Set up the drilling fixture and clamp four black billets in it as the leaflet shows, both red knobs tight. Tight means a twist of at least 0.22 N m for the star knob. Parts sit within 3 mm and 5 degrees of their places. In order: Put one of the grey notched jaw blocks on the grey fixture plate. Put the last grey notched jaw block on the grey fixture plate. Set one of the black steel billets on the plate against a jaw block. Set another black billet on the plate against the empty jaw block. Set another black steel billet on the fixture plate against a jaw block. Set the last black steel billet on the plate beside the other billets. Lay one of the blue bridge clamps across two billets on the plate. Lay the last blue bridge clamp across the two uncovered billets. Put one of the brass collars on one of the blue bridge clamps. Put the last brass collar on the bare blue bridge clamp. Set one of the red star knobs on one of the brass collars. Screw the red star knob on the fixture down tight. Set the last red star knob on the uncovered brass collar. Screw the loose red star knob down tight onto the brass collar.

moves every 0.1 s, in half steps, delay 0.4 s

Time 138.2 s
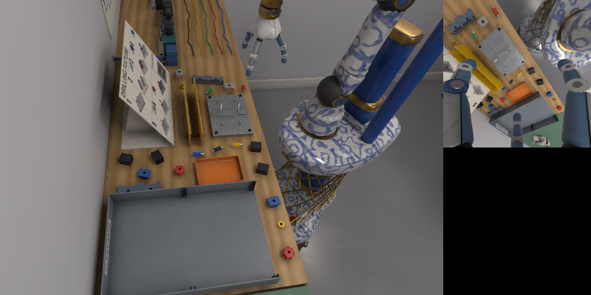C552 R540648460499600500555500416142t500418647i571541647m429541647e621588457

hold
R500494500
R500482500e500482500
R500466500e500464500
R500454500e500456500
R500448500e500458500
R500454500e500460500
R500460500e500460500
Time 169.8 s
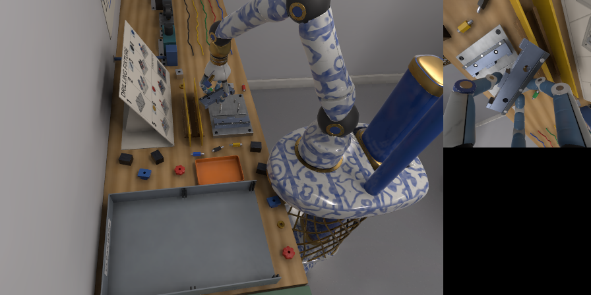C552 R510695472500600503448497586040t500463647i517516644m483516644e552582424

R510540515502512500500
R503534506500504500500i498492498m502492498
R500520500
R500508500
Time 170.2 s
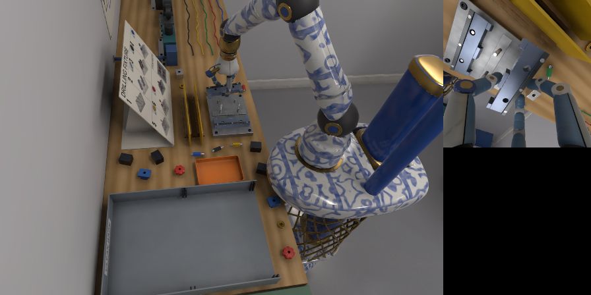C552 R516702484500600504477496597040t500463647i517517644m483516644e549586429

R502500498
hold
hold
hold
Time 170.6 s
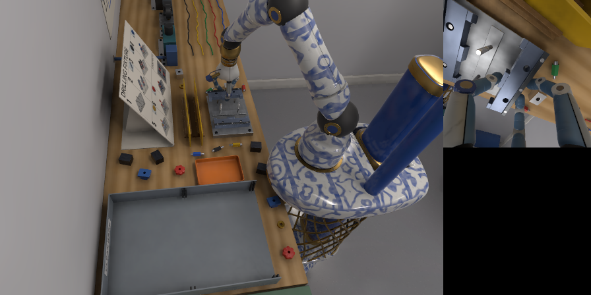C552 R517710486500600504483496598040t500463647i517517644m483516644e545590433

hold
hold
R500494498
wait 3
R506498499500502504500
R510502497497502508500
R514504497497500508500
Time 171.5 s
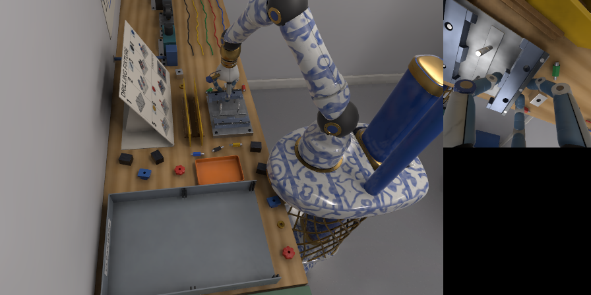C552 R517710486500600504483496598040t500463647i517516644m483516644e545590433

R512504497497500506500
R506508497498500504500
R504512498
R502514500
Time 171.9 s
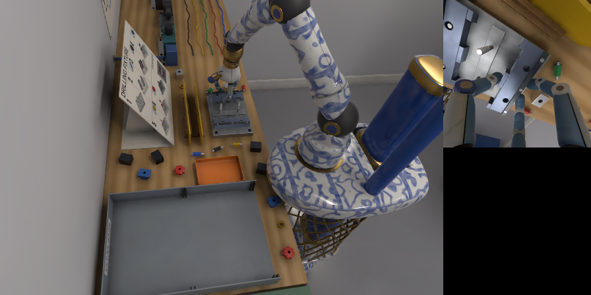C552 R519712486496600503484496599040t500463647i517516644m483516644e548589435

R500512500
R500512500
R500510500
R500504500
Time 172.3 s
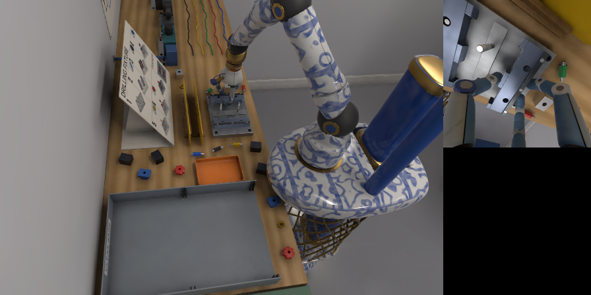C552 R520715485494600502484497599040t500463647i517516644m483516644e548590438

hold
hold
R500500500t500508498i499496499m501496499
Rt500501500i499500500m501500500
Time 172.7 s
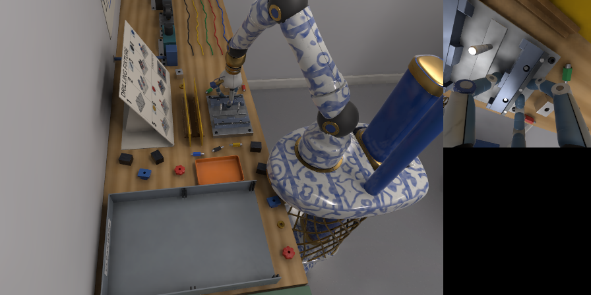C552 R520718485494600502484497599040t500463647i517516644m483516644e547592439

Rt500499500i501500500m499500500
Rt500499500i502501500m498501500
Rt500498500i503501500m497501500
Rt500498500i503501500m497501500
Rt500493499i512504501m488504501
Rt500496499i514503502m487503502
Rt500499499i512502502m488502502
Rt500503500i507500502m493500502
R500498500i504500501m496500501
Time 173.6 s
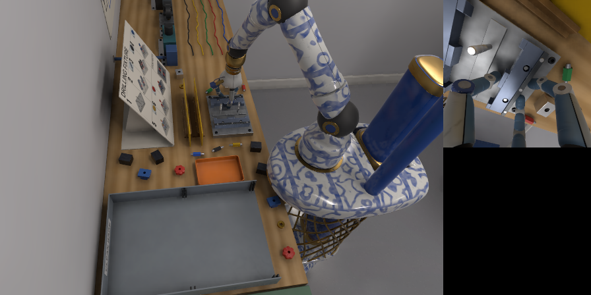C552 R520718485494600502484497599047t500459647i520518644m480518644e547592439

R500494500
R500484500
R502472500m499500500
R500458498
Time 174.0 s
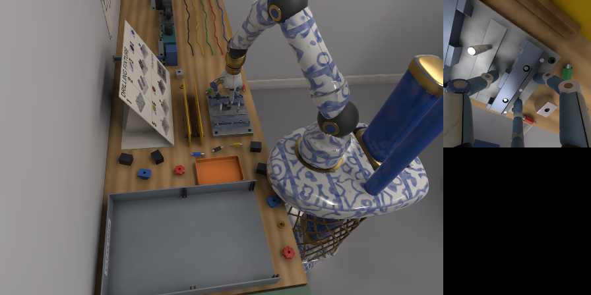C552 R520718485494600502484497599065t500458647i534521647m466521646e547592439

R497444494500498500500
R489436487502490500500
R483436474502482500500
R470444457502472498500
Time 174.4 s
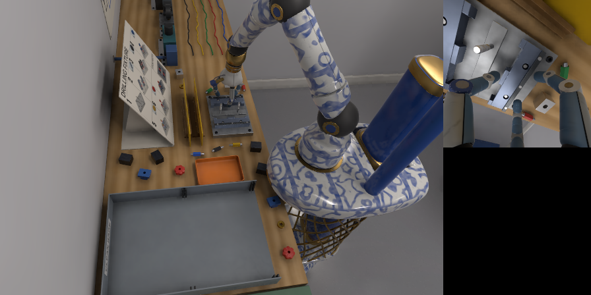C552 R520714485494600502484497599066t500459647i535521647m465521646e549589436

R460454439502462496500
R450468424504452496500
R439484411504444498500
R432494402504438498500
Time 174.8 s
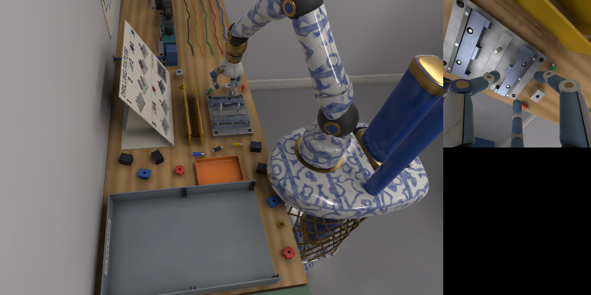C552 R518702482493600503477496597066t500459647i535521647m465521646e553583430

R431498396504436496500
R431500396506436497500
R431500396506434497500
R432500398504434496500
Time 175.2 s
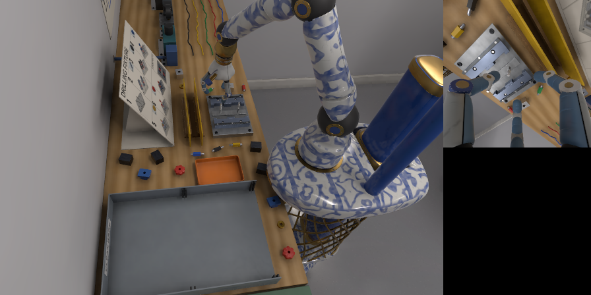C552 R505694463494600504439493579066t500459647i535521647m465521646e555579419

R430500398504434496500
R431500396504434496500
R431500396507436495500
R430500398507436495500
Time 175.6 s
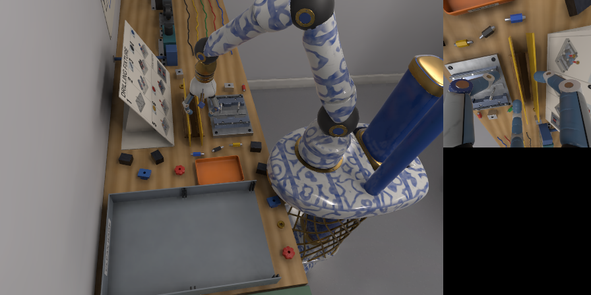C552 R490694440494600507409492540066t500459647i535521647m465521646e551580411

R431500396505434494500
R430500402504434496500
R429500412504434496500
R429500432505436494500
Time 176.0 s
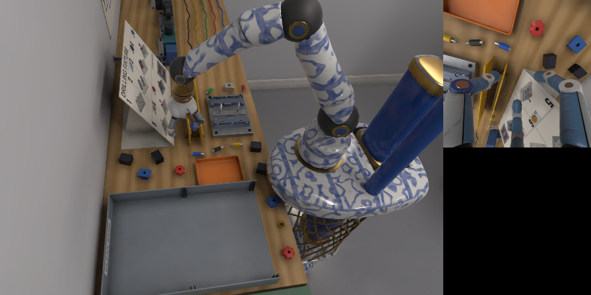C552 R475694417495599509401496490066t500459647i535521647m465521646e543585404

R428500460505436494500
R426502492505436494500
R425504522505436494500
R429512543505440494500
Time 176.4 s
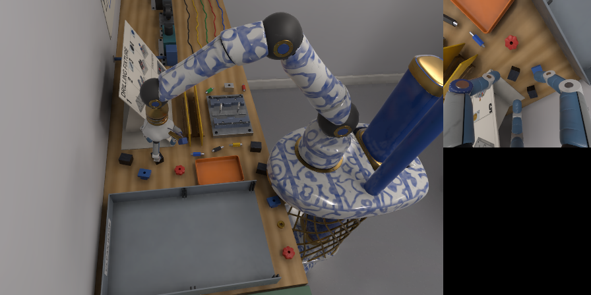C552 R460694396495599510418502443066t500459647i535521647m465521646e533594399

R438526556504448496500
R450536555504460496500
R463542548504470498500
R474546533502480500500
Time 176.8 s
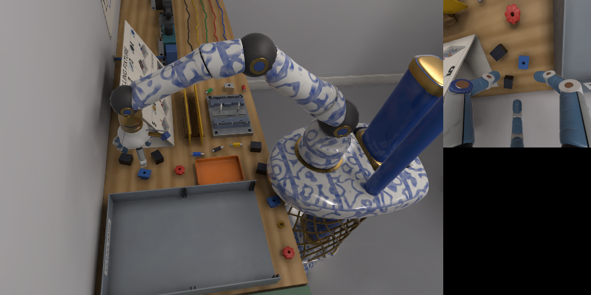C552 R446695395495599511449507414066t500459647i535521647m465520646e524604400

R486546519502488500500
R493538507
R498524502
R500512500
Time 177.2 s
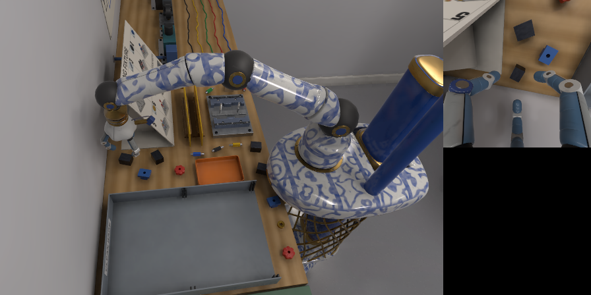C552 R434702406495599513480512403066t500459647i535521647m465521646e516619405

hold
hold
hold
R498504502t500501500i499499500m501499500
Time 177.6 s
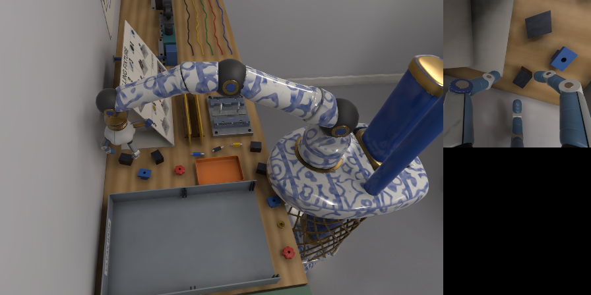C552 R432710408495599513485513402066t500459647i535521647m465521646e513626406

R496510504t500506499i492495499m507495499
R493520505498500500500t500502500i498499500m502499500
R493528505t500505499i494496499m506497499
R494532503t500500501i502501500m499501500
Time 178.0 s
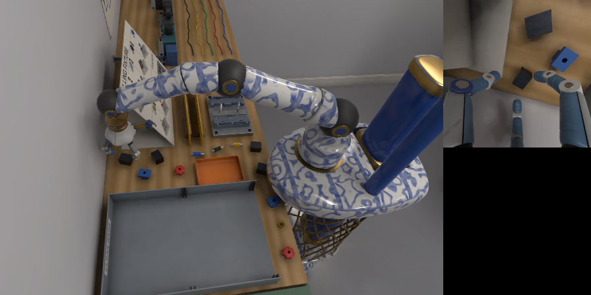C552 R432711408494599513485513402066t500459647i535521647m465520646e513626406

R498532502
R500524500
R500514500
Rt500500499
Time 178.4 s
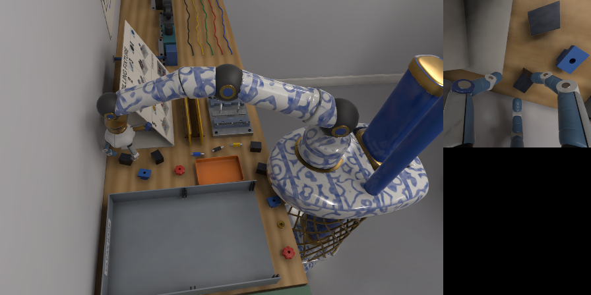C552 R431717409495599513485512402054t500464646i530517646m470518646e512631407

hold
hold
R500500500
Rt500489501i492495501m508495501
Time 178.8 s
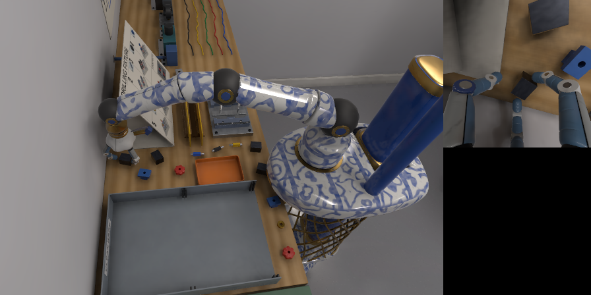C552 R431720409495599513485512402059t500462646i532519646m468519646e511633406

Rt500478500i494497502m506496502
Rt500479500i494497502m506496502
Ri494497502m506497502
Rt500495500i494497502m506497502
Ri493497501m506497501
Ri493498501m507497501
